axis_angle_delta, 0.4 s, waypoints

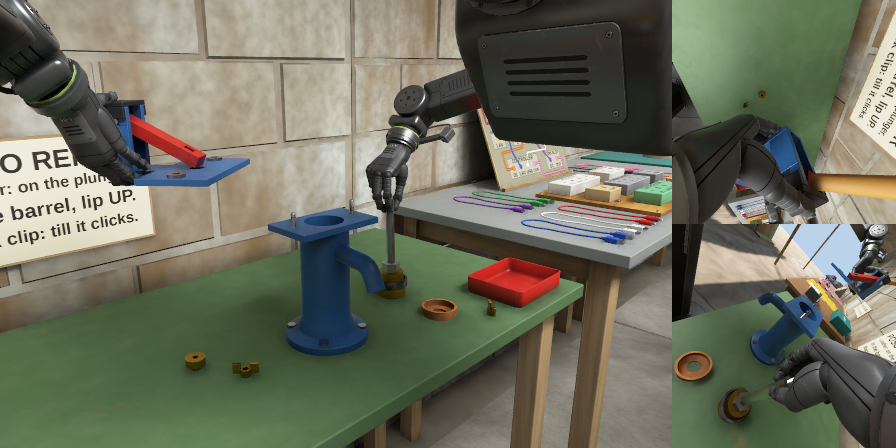R 547 -139 181, 0 0 -100, -27 96 0, 7, tips 16 30 103, 19 48 104, 6 51 105, -9 36 47, -18 35 43. L 517 334 349, 75 -66 -7, 12 3 99, 81, tips 13 10 103, 19 -95 102, 4 -94 105, -10 -96 100, -24 -82 89. Base. Camera -193 462 414, 81 -52 -27, -55 -84 -2

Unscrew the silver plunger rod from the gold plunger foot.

right position: -0.2 0.1 0.1; rotation: 0.05 0.01 1.00 7.2; gripper: 0.8; thumb: 0.0 -0.1 0.0; index: 0.0 0.1 0.0; middle: 0.0 0.1 0.0; ring: 0.0 0.0 -0.1; little: 0.0 0.0 0.0
left position: -0.2 -0.1 0.3; rotation: -0.90 0.44 -0.01 1.4; gripper: 7.7; thumb: 0.3 -4.3 0.0; index: -0.3 4.7 0.4; middle: 0.0 3.2 0.0; ring: 0.0 2.3 0.5
base: 0.0 0.0 0.0
